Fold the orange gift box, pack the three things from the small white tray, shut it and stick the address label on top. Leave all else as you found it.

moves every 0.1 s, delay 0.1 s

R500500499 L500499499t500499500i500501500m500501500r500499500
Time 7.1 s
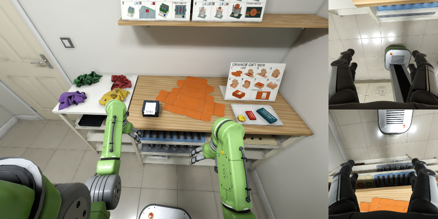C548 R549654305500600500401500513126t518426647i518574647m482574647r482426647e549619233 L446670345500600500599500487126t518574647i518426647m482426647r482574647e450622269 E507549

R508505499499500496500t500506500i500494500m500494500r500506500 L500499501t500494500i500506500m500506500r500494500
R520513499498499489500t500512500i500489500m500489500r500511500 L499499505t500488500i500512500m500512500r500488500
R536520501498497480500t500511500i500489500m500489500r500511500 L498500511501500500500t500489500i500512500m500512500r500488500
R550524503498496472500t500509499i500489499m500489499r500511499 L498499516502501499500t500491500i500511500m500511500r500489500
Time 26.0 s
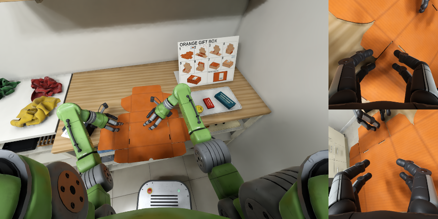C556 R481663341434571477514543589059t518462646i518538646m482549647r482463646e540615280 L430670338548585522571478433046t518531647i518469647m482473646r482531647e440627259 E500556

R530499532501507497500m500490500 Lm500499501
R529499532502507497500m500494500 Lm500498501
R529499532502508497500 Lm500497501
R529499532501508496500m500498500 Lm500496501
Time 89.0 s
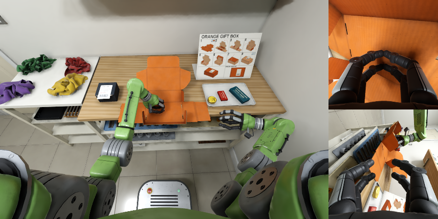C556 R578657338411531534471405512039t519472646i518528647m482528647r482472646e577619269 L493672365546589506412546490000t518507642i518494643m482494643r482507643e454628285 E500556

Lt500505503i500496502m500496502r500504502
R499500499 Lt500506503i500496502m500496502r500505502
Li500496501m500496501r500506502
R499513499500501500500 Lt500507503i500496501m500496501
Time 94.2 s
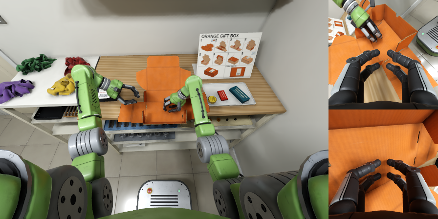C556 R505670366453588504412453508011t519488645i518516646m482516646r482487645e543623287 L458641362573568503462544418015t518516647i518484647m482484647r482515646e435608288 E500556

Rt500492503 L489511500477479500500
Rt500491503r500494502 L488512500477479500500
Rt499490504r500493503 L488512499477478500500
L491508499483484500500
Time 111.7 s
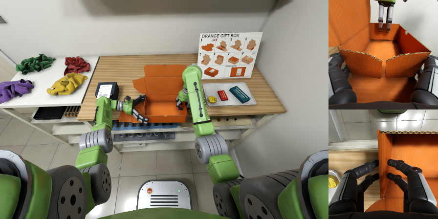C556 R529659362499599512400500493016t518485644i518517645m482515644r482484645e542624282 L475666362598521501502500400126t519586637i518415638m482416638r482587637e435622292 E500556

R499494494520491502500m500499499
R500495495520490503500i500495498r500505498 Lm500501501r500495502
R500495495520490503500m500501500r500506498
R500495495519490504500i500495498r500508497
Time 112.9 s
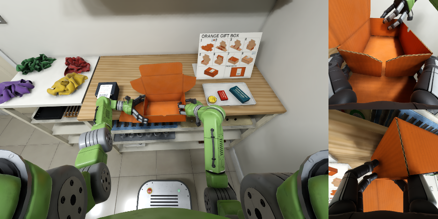C556 R528653360468564570409500459022t518483647i518521647m482516646r482476647e548642245 L475666362598521501501501400126t518588637i518415638m482415639r482587638e434622293 E500556

Rt500505500m500496500
Rt501500500m500495500r500502500 Lt500496502r500495502
Rt500499500m500495500
Rm500495500r500502499 Lt500496502m500501500
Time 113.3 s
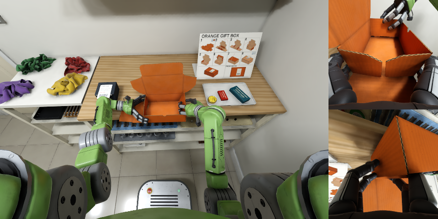C556 R528653360468564570409500459023t519484647i518523647m482512647r482476647e548642244 L475666362598521501501500400126t518586637i518415638m482415639r482587638e434622293 E500556

Rm500495500
Rm500495500 Lt501496502i500503502
Rt500503499i500497499m500498499r500504499 Lr500496502
Rt500507497i500490497m500493496r500511497
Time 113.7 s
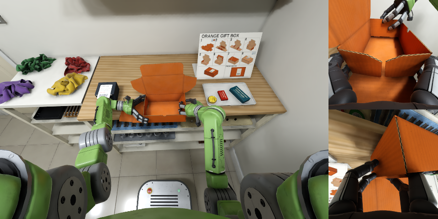C556 R528653360468564570409500459024t518483647i518523647m482506647r482475647e548642244 L475666362598521501501500400126t519586638i518415638m482415638r482586638e434622293 E500556

Rt500511496i500484495m500488494r500517495 Li500504503
Rt500513495i500482494m500487493r500520494 Lm500502501
Ri500486495r500518494 Lr500497502
R499500499i500494498r500517494
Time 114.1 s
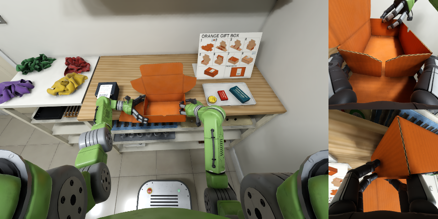C556 R528653360469564570409500459009t518488646i518513644m482502644r482479646e548642244 L475666362598521501501500400126t519586637i518414638m482415638r482587637e434622293 E500556

Rt500509496m500489494 Li500505502
Ri500496499 Li500506502
hold
hold
Lt500496502
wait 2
R499503499
R499506499t500507497i500497499r500514495
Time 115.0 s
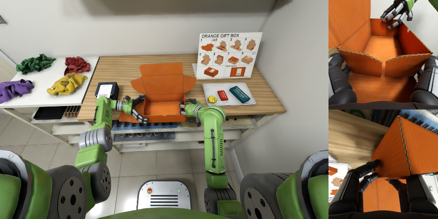C556 R528654360469564570409500459009t518488645i518513645m482502644r482479646e548643244 L475666362598521500500500400126t519586637i518416638m482415638r482587637e434622293 E500556

R499507498m500490494 Lr500496502
R499507498i500498499r500513495
R499508499m500491495 Lt500496503i500503502
R499508499t500506498 Lr500495502
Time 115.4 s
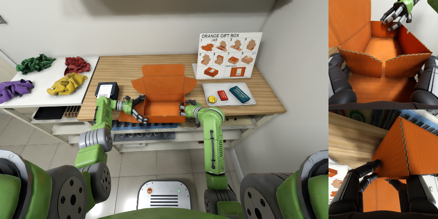C556 R528657360469564570409500459009t519488645i518514645m482502643r482478646e548643243 L475666362598521500500500400126t519586637i518416638m482415638r482587637e434622293 E500556

R498507499
R498507498
R498505498m500492496r500514496
hold
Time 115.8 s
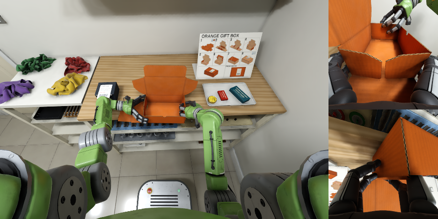C556 R528659360468564570409500459009t518489645i518514645m482501643r482478646e548643243 L475666362598521501500501400126t518586638i518415638m482415638r482586637e434622294 E500556

Lt500496502
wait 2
R498506498t500504498i500499500m500493497r500513497 Li500505503m500503502
R498507498m500494497r500512497
Ri500500501 Lr500497502
Rt500503499m500495498r500511497
R498507499
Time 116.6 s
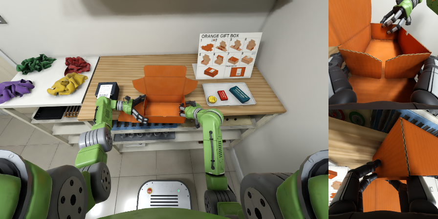C556 R528659360468564570409500459010t518488645i518515645m482501643r482478646e548643243 L475666362598521501501501400126t518586638i518415638m482415638r482587637e434622294 E500556

Lr500496503
Ri500499499 Li500505502
Lm500504502
R498506498t500504498i500497498m500493496r500514496 Lt501496502
R498502498500496500500t500507497i500494497m500490494r500518494 Li500505502
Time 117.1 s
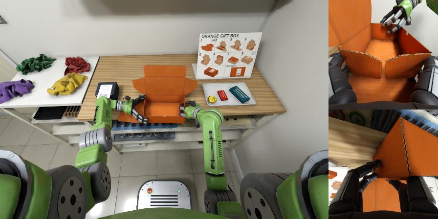C556 R528659360469564570409500459010t518488645i518515645m482502643r482478646e548643243 L475666362598521501501500400126t518586637i518415638m482415638r482587637e434622294 E500556

R498497498500493500500i500493497m500489494
R498492498500491500500i500494498r500517495
R498487498500490500500 Lt500495502
R498486498501490500500
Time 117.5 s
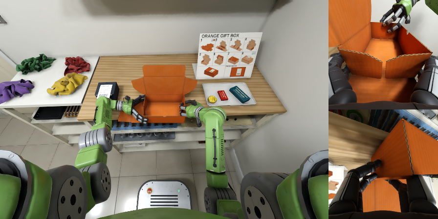C556 R528656360462565566413499450010t518489645i518515645m482502644r482477646e548643246 L475666362598521501501501400126t519587637i518416638m482416639r482588637e434622293 E500556

R498487498501490500500 Li500503502
R499492498501492500500 Lr500494502
Lt501494503m500503501
Ri500492497 Lt500502500i500499500m500500501r500497502
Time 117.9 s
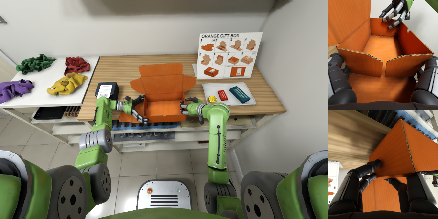C556 R528653360459564565415500447011t518489645i518516645m482502644r482476646e548642248 L475666362598521502501501400126t519586637i518415638m482415638r482586637e434623292 E500556

Lt500499501i500505503m500506503r500492504
Lt500495503i500512506m500513506r500486507
R498499497500496500500r500519494 Li500511505m500511505r500487506
Lt500496503i500506503m500507503r500490505
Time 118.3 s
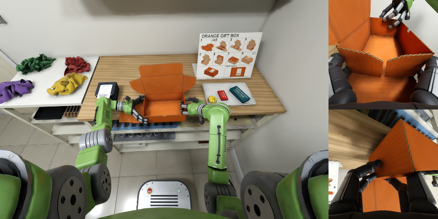C556 R528653360459564565416500446011t518489645i518516645m482502644r482476646e548642248 L475666362598521502502501400126t518588636i518417639m482417639r482587637e434622292 E500556

Lt500498502i500502501m500504502r500492504
R499501498t500506498 Li500500501m500502502r500493504
R499503498t500505498i500493498m500490494r500518495 Lt500498501i500499500m500501501r500495503
R498506498i500494498 Lt500499501i500498500m500499500r500498502
R498508498t500504498r500517495 Lt501500500i500498499m500499499r500499501
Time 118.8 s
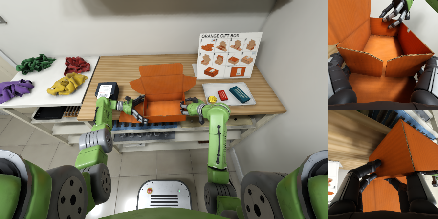C556 R528654360459564565416500446011t519489645i518516646m482502644r482476646e548642248 L475666362598521501501501400126t518589636i518414638m482415639r482588637e434622293 E500556

R498509498i500494498 Lt501501500i500498499m500498499r500499501
R499509498t500503499m500491495 Li500498499m500497498r500499501
R499509498 Li500498498m500498499r500499500
R499509497 Lt500499500r500499500
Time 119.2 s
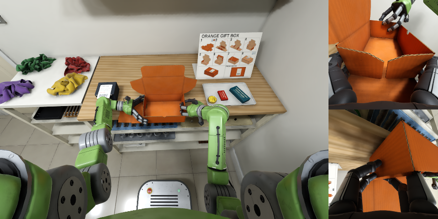C556 R528657360458564564416500445010t519490645i518516646m482501644r482476646e548643247 L475666362598521501501501400126t519592634i518411637m482412637r482590636e434622293 E500556

R499508497 Lt500499500i500499499r500499500
R499506497t500501500 Lt500497502i500501501m500501501r500497502
Lt500493504i500506503m500506503r500491505
hold
